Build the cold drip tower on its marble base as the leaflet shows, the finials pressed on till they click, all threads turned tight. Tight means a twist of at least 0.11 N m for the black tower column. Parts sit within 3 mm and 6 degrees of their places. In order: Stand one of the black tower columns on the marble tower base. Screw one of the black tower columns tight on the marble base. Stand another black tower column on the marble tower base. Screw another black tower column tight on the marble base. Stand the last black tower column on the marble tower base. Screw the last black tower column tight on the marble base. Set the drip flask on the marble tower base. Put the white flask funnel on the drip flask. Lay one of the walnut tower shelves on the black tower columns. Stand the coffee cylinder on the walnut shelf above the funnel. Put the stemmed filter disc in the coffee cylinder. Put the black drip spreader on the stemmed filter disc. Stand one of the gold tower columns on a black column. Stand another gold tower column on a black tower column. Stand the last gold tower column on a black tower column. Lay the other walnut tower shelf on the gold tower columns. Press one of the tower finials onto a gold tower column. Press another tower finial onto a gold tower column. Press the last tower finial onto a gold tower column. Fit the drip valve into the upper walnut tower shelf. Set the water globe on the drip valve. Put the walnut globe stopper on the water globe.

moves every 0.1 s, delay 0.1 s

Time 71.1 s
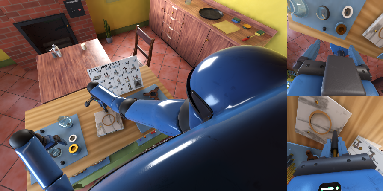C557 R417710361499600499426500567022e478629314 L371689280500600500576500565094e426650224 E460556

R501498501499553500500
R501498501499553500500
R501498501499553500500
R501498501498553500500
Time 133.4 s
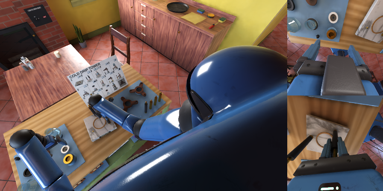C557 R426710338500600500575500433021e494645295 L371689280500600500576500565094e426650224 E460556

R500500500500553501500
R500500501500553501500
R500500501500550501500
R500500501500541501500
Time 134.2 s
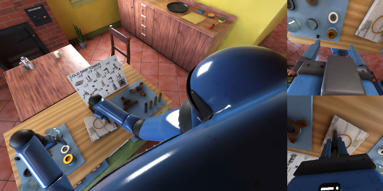C557 R426710338500600500459500409022e494645295 L371689280500600500576500565094e426650224 E460556

R500500500500490500500
hold
R501500500
hold
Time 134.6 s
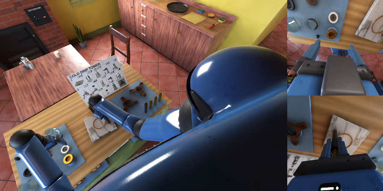C557 R426710338500600500457500410022e494645295 L371689280500600500576500565094e426650224 E460556

hold
R501500500500512500500
R501500500500525500500
R501500500499530500500
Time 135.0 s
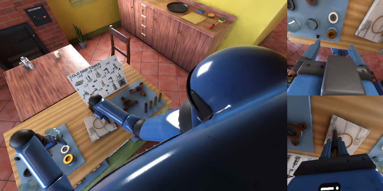C557 R426710337500600500447500415022e494645295 L371689280500600500576500565094e426650224 E460556

R500500500499528500500
R500500501500517500500
R500500501500506500500
hold
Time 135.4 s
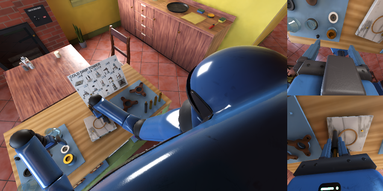C557 R426710337500600500423500437021e494645295 L371689280500600500576500565094e426650224 E460556

hold
R500500501500500500517
hold
hold
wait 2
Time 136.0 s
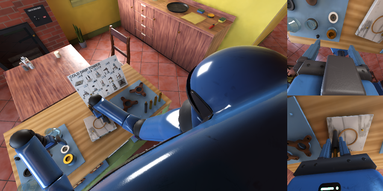C557 R426710338500600500422500437038e494645295 L371689280500600500576500565094e426650224 E460556

hold
R500492499
R501479499
R501467499
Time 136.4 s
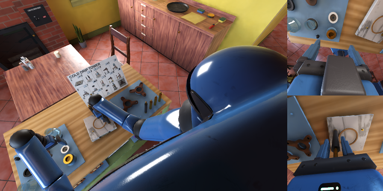C557 R426709338500600500422500437038e494645295 L371689280500600500576500565094e426650224 E460556

R500458500
R502457501
R507464502499498500500
R517477506499494500500
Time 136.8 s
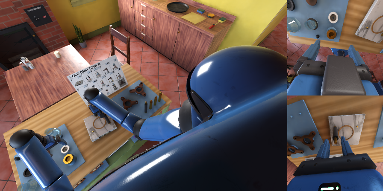C557 R427692338500600500422500437038e494645295 L371689280500600500576500565094e426650224 E460556

R530491511500489499500
R540501514500485499500
R546504516500483500500
R549505517500483500500
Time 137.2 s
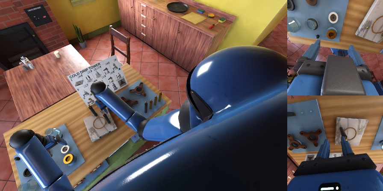C557 R439686342500600500433500425038e500648295 L371689280500600500576500565094e426650224 E460556

R550505518500482499500
R549505518500482499500
R549505517501482500500
R549505517501482500500
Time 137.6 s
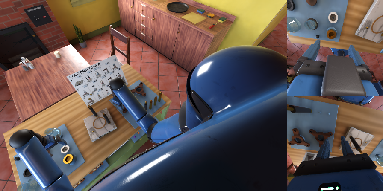C557 R460688350500600499456499410038e511651293 L371689280500600500576500565094e426650224 E460556

R549505518500482499500
R549505518500482499500
R548505517501483499500
R542504515501485499500
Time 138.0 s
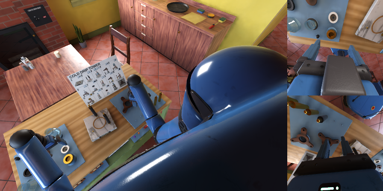C557 R485691359499600499486499401038e520653290 L371689280500600500576500565094e426650224 E460556

R534503512500488499500
R522502508500492499500
R509501504
hold
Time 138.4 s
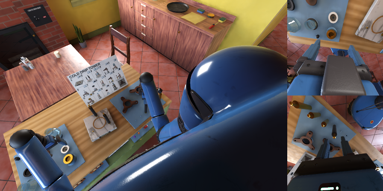C557 R497692363500600499502499400038e522653290 L371689280500600500576500565094e426650224 E460556

hold
hold
R500509500
R500520500500499500500
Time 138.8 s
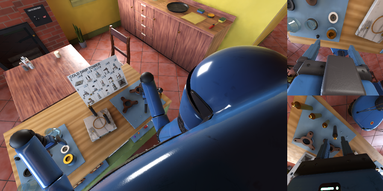C557 R498692364500600500502500400038e522653290 L371689280500600500576500565094e426650224 E460556

R500529500
R499534500501500501500
R499533499
R500530499
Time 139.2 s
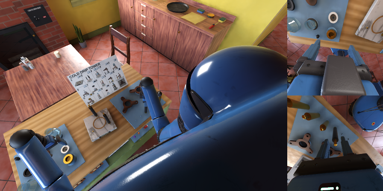C557 R497706364500600500503500400038e523653288 L371689280500600500576500565094e426650224 E460556

R500524499
R500517500
R500508500
hold
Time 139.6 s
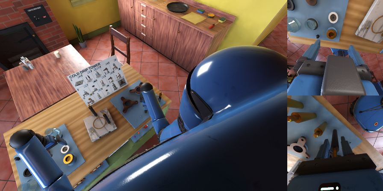C557 R497715364500600500503500400038e523653288 L371689280500600500576500565094e426650224 E460556

hold
R500499500500499500500
R500500500
R500500500500500500462
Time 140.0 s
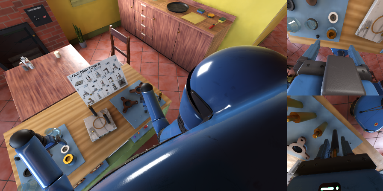C557 R497716364500600500504500400038e523653288 L371689280500600500576500565094e426650224 E460556

hold
hold
hold
hold
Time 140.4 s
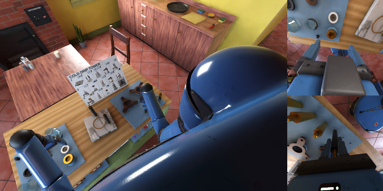C557 R497716364500600500503500400021e523653288 L371689280500600500576500565094e426650224 E460556

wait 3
R500487499 L494500493500497500500
R498475497500499500500 L487500485500495500500
R490476489500494500500 L482499478500493500500
R481484479500490500500 L479499475500491500500
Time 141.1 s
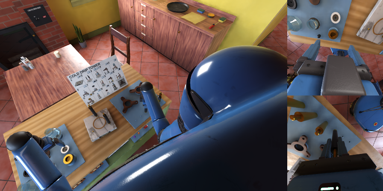C557 R496709362500600500505500400021e523653286 L367689275500600500572500569094e424650222 E460556

R473490470500486500500 L479500476500491500500
R468494464500483500500 L483500480500493500500
R465496463500482500500 L491500489
R464497464499481500500
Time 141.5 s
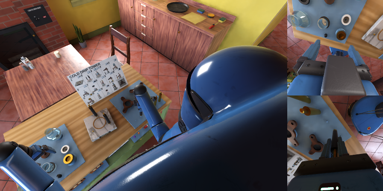C557 R486705351500600501525501403021e524654280 L360689266500600501564499577094e423650221 E460556

R462497466499481501500
R458496470500482501500
R454496473500482501500
R451496477499482501500
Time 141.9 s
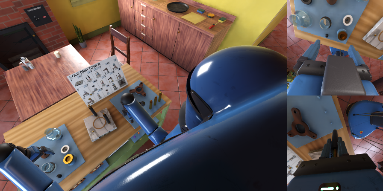C557 R469704335500600501551501414021e524654278 L359689266500600500564500577094e422650220 E460556

R450496481499483500500 L499500499
R448496485500484500500
R447497489500485501500
R447497492499485501500
